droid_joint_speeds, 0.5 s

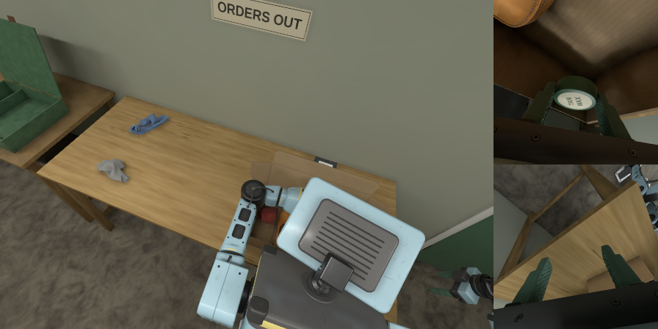R joints 132 106 -76 119 113 -96 138, 336 -475 170, 17 30 -94, -86 50 0, 70. L joints 124 6 -88 97 119 -78 115, 340 -96 91, -46 -22 -86, 44 -90 -1, 54. Torso joints 323. Base. Camera -56 193 1071, 59 13 -79, 29 -96 6

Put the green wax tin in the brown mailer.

[0.01, 0.00, 0.02, 0.00, 0.01, -0.02, 0.01, 0.36, -0.14, 0.01, -0.15, 0.01, -0.16, 0.14, -0.07, 0.54, -0.007, 0.000, 0.000, 0.000]
